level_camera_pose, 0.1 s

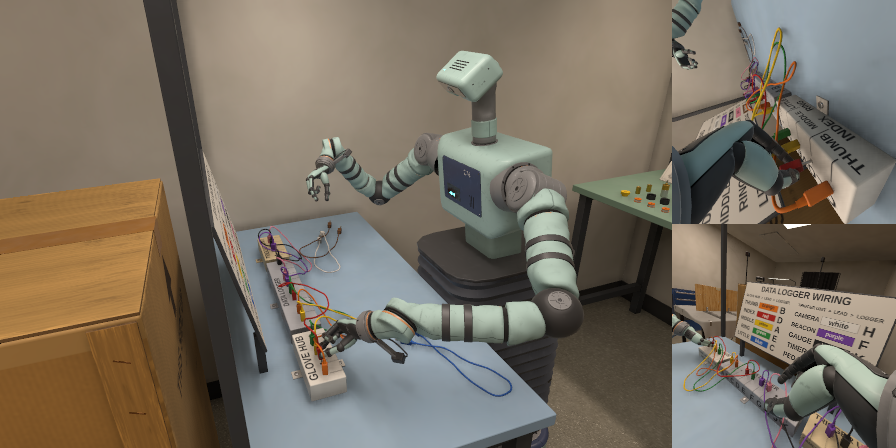R -70 476 1299, 19 77 -61, -82 -21 -53, 14, tips 12 21 105, 13 58 106, 5 37 62. L -62 640 778, -80 54 -26, 30 -2 -96, 1, tips 12 -29 103, 13 -47 105, 5 -38 52. Base. Camera 1535, -2 40 92, 100 5 0
R483619575519577439418479447014t500500500i500500500m500500500 L484660444420554474530498404001t500500500i500500500m500500500 B500500500

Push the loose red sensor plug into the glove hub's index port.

R483619575520577439418479447014 L484661444420555474530498405000t506483494i504519491
